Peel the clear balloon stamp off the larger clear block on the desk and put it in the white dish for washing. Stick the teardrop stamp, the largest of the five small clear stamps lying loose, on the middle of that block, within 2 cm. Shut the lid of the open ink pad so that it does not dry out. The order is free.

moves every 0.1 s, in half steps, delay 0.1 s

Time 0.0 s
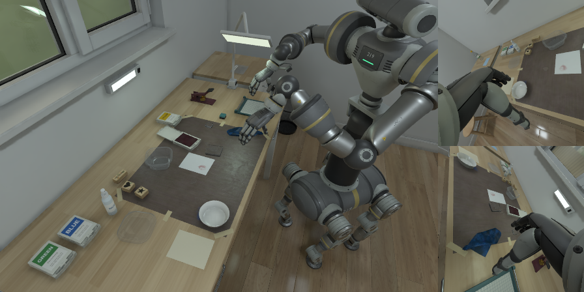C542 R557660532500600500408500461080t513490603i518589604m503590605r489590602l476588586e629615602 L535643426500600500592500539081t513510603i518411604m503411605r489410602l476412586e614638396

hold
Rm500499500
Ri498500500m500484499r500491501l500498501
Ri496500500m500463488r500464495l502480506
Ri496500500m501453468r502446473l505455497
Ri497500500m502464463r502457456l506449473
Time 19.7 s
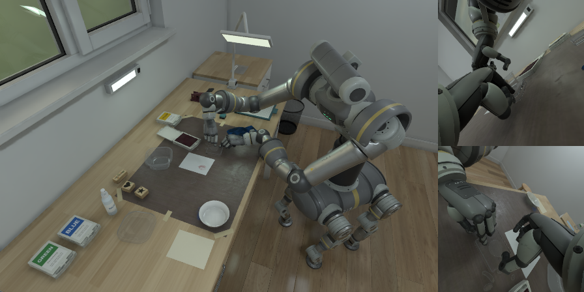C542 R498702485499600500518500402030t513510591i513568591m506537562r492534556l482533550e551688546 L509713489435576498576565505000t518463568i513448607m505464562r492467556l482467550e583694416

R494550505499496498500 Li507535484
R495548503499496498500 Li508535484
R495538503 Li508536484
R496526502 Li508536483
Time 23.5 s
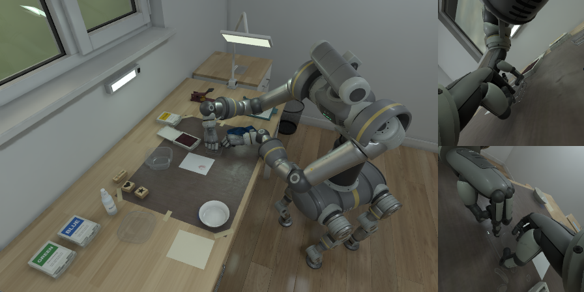C542 R498713486500600499520500402019t514517591i514560591m506537562r492534556l482533550e554690546 L509713489435576498576565505000t518463568i513450607m505464562r492467556l482467550e583694416

Rt500500499i500499500
Rt500507498i501493497m500500499r500500499l501500499
R496508500t501512496i502487495m500500497r500500497l501500498
Rt501511497i502488496
Rt501512497i502487496m500500497l500500498
R496510500t501513496i502486495m500500497r500500498l500500498
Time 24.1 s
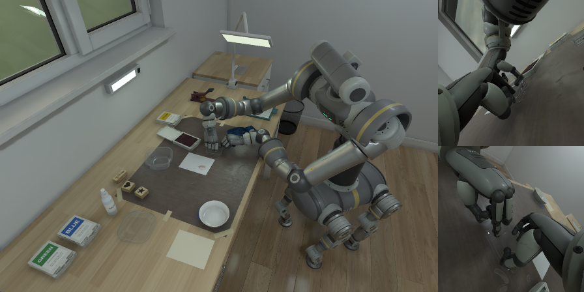C542 R498713486500600500520500402018t513517591i514560591m506537559r492534553l482533548e554690546 L509713489435576498576565505000t518463568i513449607m505464562r492467556l482467550e583694416

Rr500500498
R496508500t502514495i503485494m500500498r500500498l500500498
hold
Rt502516495i503484493m500501498r500501498l500501499 L497554490
hold
Rt502517494i503483492l500501499
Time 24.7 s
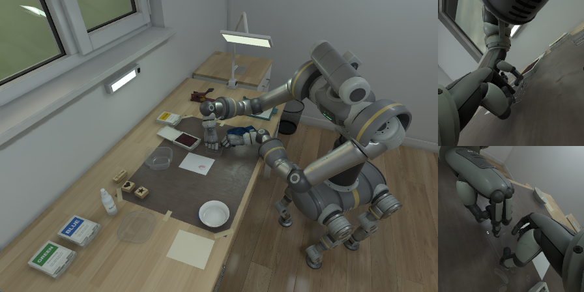C542 R498713486500600500520500402019t514517591i514560591m506538555r492535549l482534544e554690546 L509713489435576498576565505000t518463568i513449607m505464562r492467556l482467550e583694416

hold
Rt502518493i503482491m500500499r500501499l500501499
hold
Rt502520492i504481490m500500499r500501498l500500499
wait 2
R497504504t500520492i498479489m500500499 L496554488i508535482
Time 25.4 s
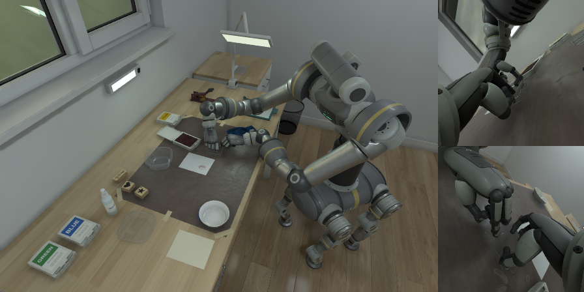C542 R498713486500600499520499402019t516517591i521560592m506538554r492536547l481535543e554691546 L509712490435576499576565504000t518463568i513451607m505464562r492467556l482467550e583694416

R497502504
R497500504
R496500505500494500500
R496500505500486500500t502520491
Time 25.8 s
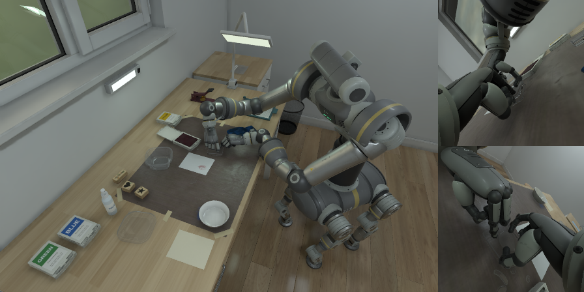C542 R498713486500600499520499402018t515518592i522560592m506538553r492536547l481535543e554690546 L509712490435576499576565504000t518463568i513451607m505464562r492467556l482467550e583694416

R496500505502482499500
R496498505502480499500
R496498505500480500500
R495498503500480500500
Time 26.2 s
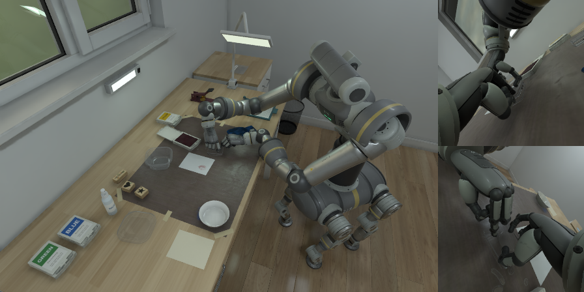C542 R499713486500600500531500405018t516518592i523560593m506538553r492536547l481535543e552689545 L509712490435576499576565504000t518463568i513451607m505464562r492467556l482467550e583694416

R493498504500482500500t502520490i496478487
R493498504500482500500
R492498502500484500500
R491500500i504480490
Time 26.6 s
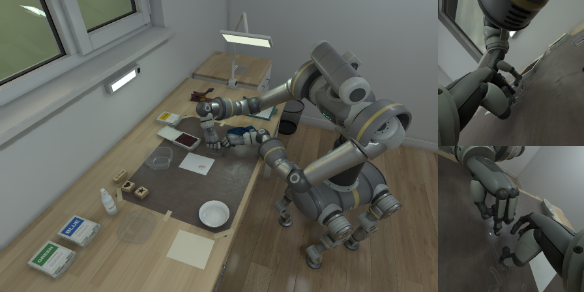C542 R499712486500600500543500410019t517517592i514560592m506538553r492536547l481535543e550688543 L509712490435576498576565504000t518463568i513451607m505464562r492467556l482467550e583693416

Rt499522489i504479489
R496506500500500500500t499509498i501494501
Rt497489506i498507508m499499510r500498508l501498507
Rt498492505i499503507
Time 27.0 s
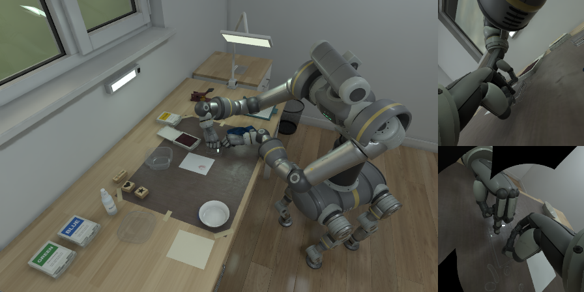C542 R498712486500600500545500411000t517533587i517543586m506537553r492536547l481535543e549687543 L509712490435576499576565505000t518463568i513451607m505464562r492467556l482467550e583694416

Rt498495503i499500504m500500508
hold
Rt499504500i500497500
R496504500t500506500
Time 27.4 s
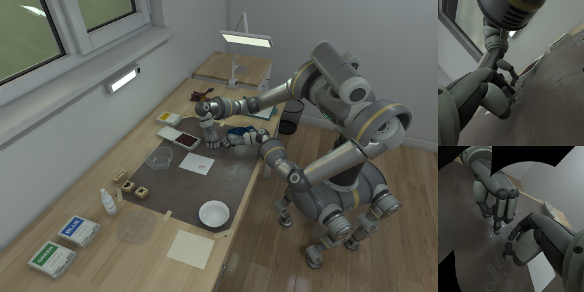C542 R498712486500600500545500411000t515527591i516544592m505537562r492534555l482533550e549687543 L509712490435576499576565505000t518463568i513451607m505464562r492467556l482467550e583694416

R496504500t500506500
R496502500t501500500i499506500
R496498497500496500500t500494500i499510500
R497494495502492499500t500491500i499512500e488484504
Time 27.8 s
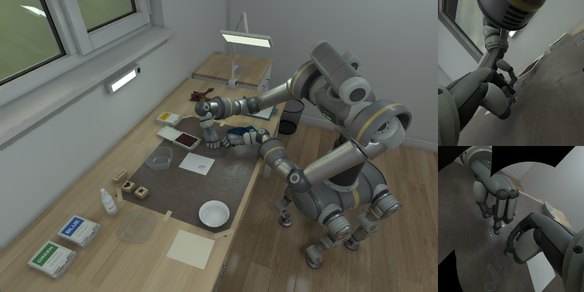C542 R499711486500600500545500411000t515531591i516546591m506537563r492534555l482533550e549687543 L509712490435576498576565505000t518463568i513451607m505464562r492467556l482467550e583694416

R499498489503486501500t499489500i498512500e482478505
R500502487504482503500t499489500i498511500e483482498
R502506486503480501500t499489500i499511500e484484495
R501506488503482501500t498490501i499510500e483482498
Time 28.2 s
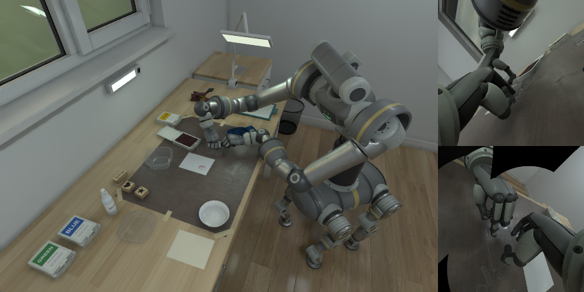C542 R499710484498600502555502417017t514519591i514561591m506537563r492534555l482533550e545683543 L509712490435576498576565505000t518463568i513451607m505464562r492467556l482467550e583693416

R500506491503486501500t498493500
R498506492502490499500
Rt500498500
hold
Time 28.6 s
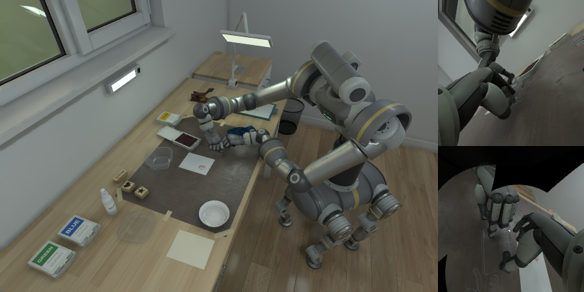C542 R500710482497600503563504422030t512510591i513569591m506537563r492534555l482533550e544681542 L509712490435576499576565505000t518463568i513451607m505464562r492467556l482467550e583694416

R496504500t501500500
hold
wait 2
R496508500
hold
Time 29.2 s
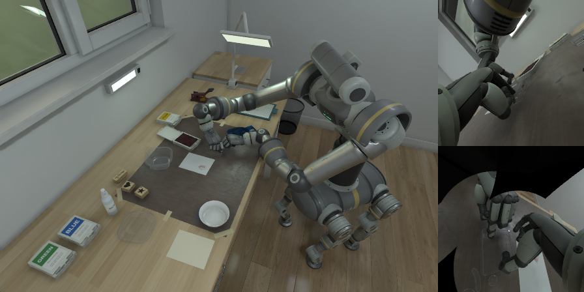C542 R500710482497600503563504422030t513510591i513569591m506537563r492534555l482533550e544682542 L509712490435576498576565505000t518463568i513451607m505464562r492467556l482467550e583694416

hold
hold
R496510500500498500500i500499500
R494514501500496500500
R494514501499496498500
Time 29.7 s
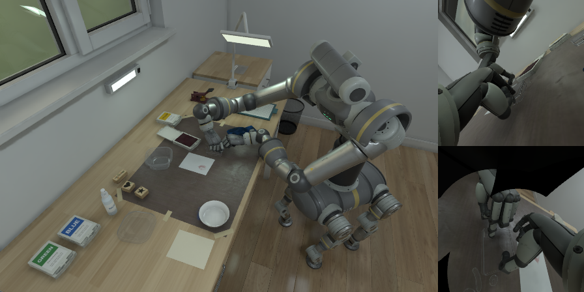C542 R500711482497600503564504423030t513510591i513568591m506537563r492534555l482533550e544682542 L509712490435576498576565505000t518463568i513451607m505464562r492467556l482467550e583694416

R494514501499496498500
R496514502499496498500
R496514502499496498500
hold
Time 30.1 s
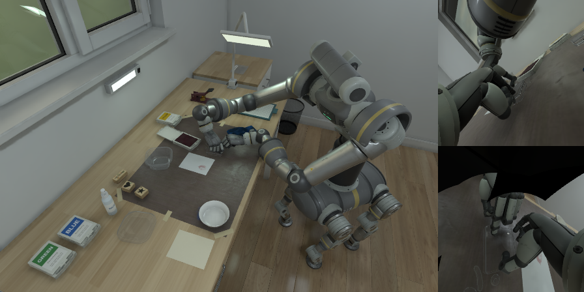C542 R500713483498600502566503425029t513510591i513568591m506537563r492534555l482533550e544682542 L509712490435576498576565505000t518463568i513451607m505464562r492467556l482467550e583694416

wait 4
R496508500
hold
hold
Ri500501501
hold
hold
Rt500505499i500497500 Li507535482
Rt501506499i501495500
Rt501505500
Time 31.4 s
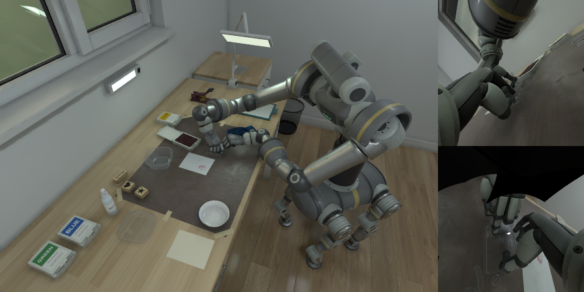C542 R500713483498600502566503425025t513514590i513566591m506537563r492534555l482533550e544682542 L509712490435576498576565505000t518463568i513451607m505464562r492467556l482467550e583694416

Rt501503500i501495500
Ri500496500
Ri500496501
Rt500501500i500501501 Li507535482
Rt500502500
Rt500504500i500501500
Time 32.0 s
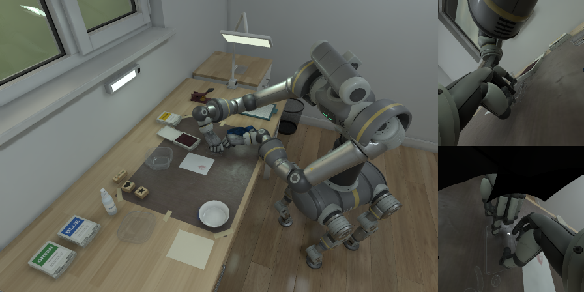C542 R500713483498600502566503425019t514518590i514562591m506537563r492534555l482533550e544682542 L509712490435576498576565505000t518463568i513451607m505464562r492467556l482467550e583694416

Rt500504500
hold
Rt500502500
Rt500502500
hold
R495508498t500501499i500495499m500500499l500500499
Rm500500498r500500499
Rt500502499m500500497r500500498l500500498
R494508501t500504499i501495499
Rt500505499i501494499m500500498r500500498l500501498
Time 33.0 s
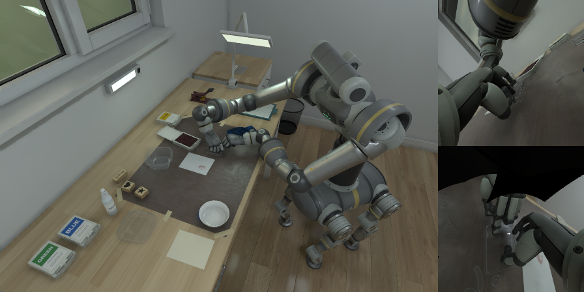C542 R500713483498600502566503425016t514521590i514562591m506537560r492534553l482533548e544682542 L509712490435576499576565505000t518463568i513451607m505464562r492467556l482467550e583694416

Rt500506498r500501498
R494510501i501492498m500500498
Rt500507498
Ri501491498r500500499l501500499
Rt500508497i501490497m500500499 Li508535482
hold
R494508501t500505499i501495499
R494506501498500496500t501500500i500499500m500500501l500500501
Rt500499500i500501500
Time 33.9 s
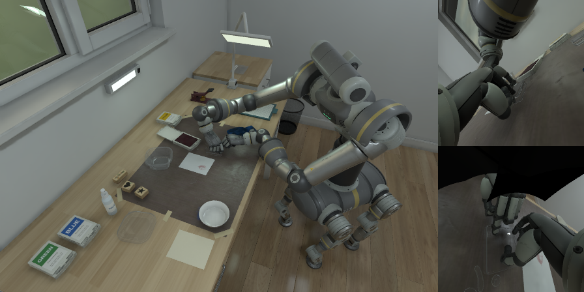C542 R500713483498600502566502425016t514521590i514562591m506537557r492534551l482534546e544682542 L509712490435576499576565505000t518463568i513451607m505464562r492467556l482467550e583694416

hold
R493506499499500498500t500498500i500501500
Rt500497500i500502500
R496506500t499493501i499505500r500500501
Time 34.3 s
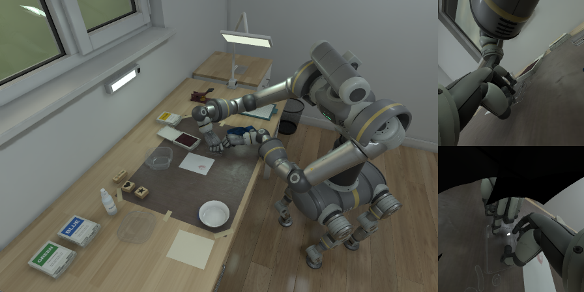C542 R500713483500600501566501425017t514520590i514563591m506537558r492534551l482534547e544682541 L509712490435576498576565505000t518463568i513451607m505464562r492467556l482467550e583694416

Rt497491501m500500502r500500502l500500501
Rt498493500m500500503r500499502
Rm500500503r500499502l500499502
R496508500t501499500m500500502r500500502l500499502
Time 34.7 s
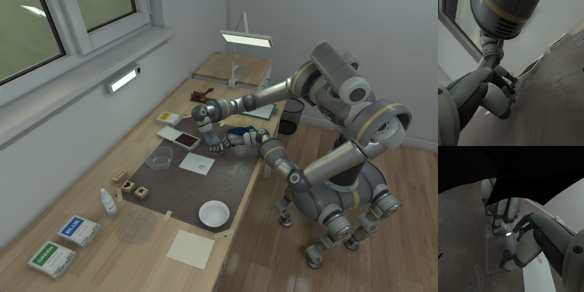C542 R500713483500600500566501425028t512512591i513567591m506537560r492534553l482534548e544682541 L509712490435576498576565505000t518463568i513451607m505464562r492467556l482467550e583694416

R496510500r500500502l500500501
R496512500m500500501l500500501
Ri500500501
hold
R497514499
hold
R496514500
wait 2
Rt501504500i500497501
R496512500t501505500i500495501
hold
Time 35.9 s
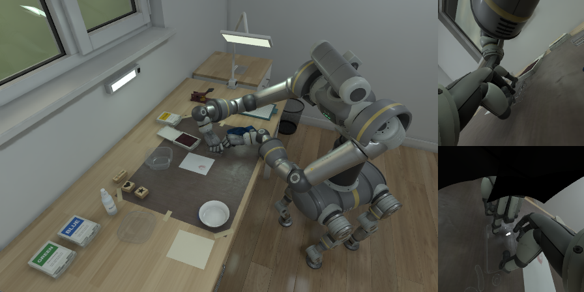C542 R500713483499600500566500425026t513513591i513567591m506537562r492534555l482533550e544682541 L509712490435576498576565505000t518463568i513450607m505464562r492467556l482467550e583694416

R496512500i501495501
Rt500502500i500495501
hold
Ri500495501
Rt501502500i500500501
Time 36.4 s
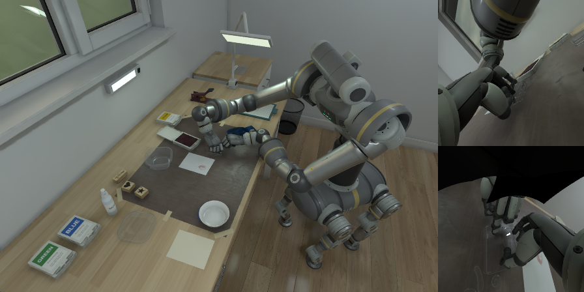C542 R500713482500600500566500425019t513518591i514561591m506537562r492534555l482533550e544682541 L509712490435576499576565505000t518463568i513451607m505464562r492467556l482467550e583694416

Rt501503500i500501500
hold
Rt500503499i501495499m500500499l500500499
Rt500502499r500500499
R496512500m500500498r500500498l501500498
Rt500503499i501494499m500500498
Rt500504499i501493499m500500498r500501498
hold
Rt500506499i501492499m500500498l500501499
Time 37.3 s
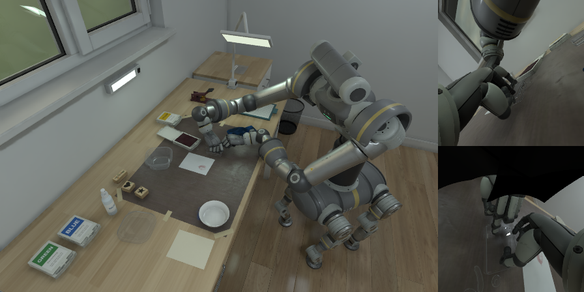C542 R500713482500600500566500425018t514518590i514562591m506537558r492535552l482533547e544682541 L509712490435576498576565505000t518463568i513451607m505464562r492467556l482467550e583694416

hold
Rt500508498i501491498r499500499l500501499
hold
R495510503t500509497i501489497m500500499r500500498l500500499
R495508503502498499500
R494506501502494499500t501511497i502488497m500500499l500500499e495492503
R494506501500492500500e493486504
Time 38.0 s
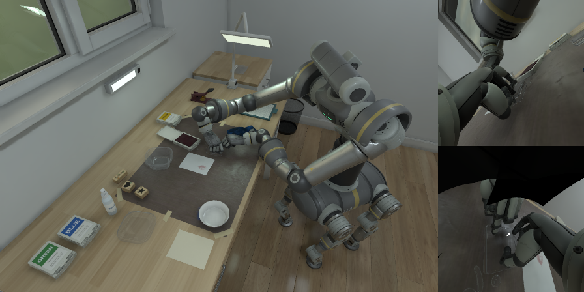C542 R500713482500600501568501427018t514518591i514561591m506537557r492534550l482534546e543682541 L509712490435576499576565505000t518463568i513451607m505464562r492467556l482467550e583694416

R495506503500490500500t500512496i502487496m500500499l500500499e492486502
R495506503502486499500t500513495i503486495r500501499e490486498
R495506503502484499500t499514495i503484494m500500499
R496506502500488500500e491490500
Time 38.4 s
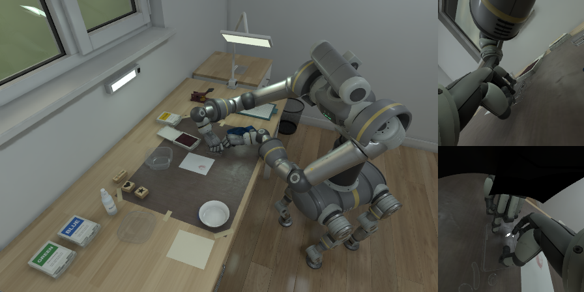C542 R500713482500600500574501433018t517519591i514562592m506537556r492535550l482534545e541679541 L509712490435576499576565505000t518463568i513451607m505464562r492467556l482467550e583693416

R497506504t497515494i503483493m500500499l500501499 Li507535482
hold
Rt497516492i504481491m500500499r499500499
hold
R497506504502496499500t497518492i504480491r500500499 Li507535482
R497506504502492499500
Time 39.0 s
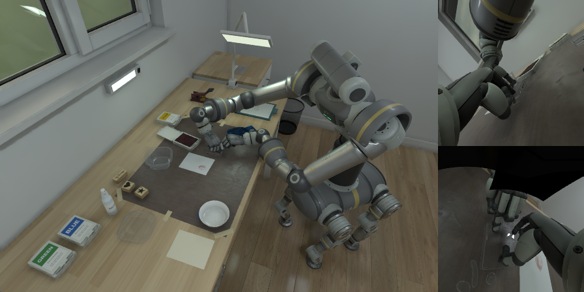C542 R500713482499600500575501434018t517519591i514562592m506537555r491535549l482535544e541678541 L509712490435576499576565505000t518463568i513451607m505464562r492467556l482467550e583694416

R496506505502490499500t497519491i504479490m500501499r500501499l500500499
R496504505502490499500i504478489e495490498
R497504504500490500500
R496504505500488500500e492486502
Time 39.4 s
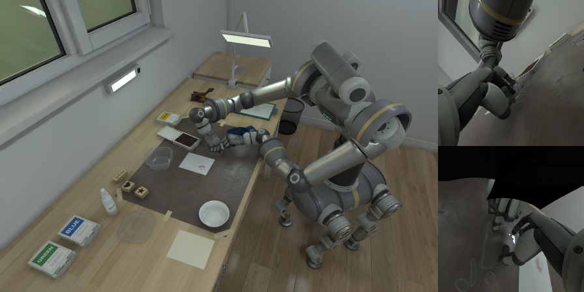C542 R500713482499600500578501438018t518520592i514562592m506538554r491536548l481535543e540677541 L509712490435576499576565505000t518463568i513451607m505464562r492467556l482467550e583693416

R496504505
Rt495519490m500500499r500500499
hold
hold
R496504505502496499500 Li508535482
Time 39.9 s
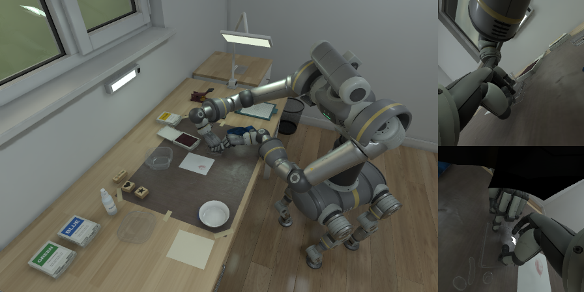C542 R500713482499600500580501440018t518520592i514562592m506538553r491536547l481535543e539676541 L509712490435576499576565505000t518463568i513451607m505464562r492467556l482467550e583693416

R496502505
hold
R496500505500494500500 Li508535482
hold
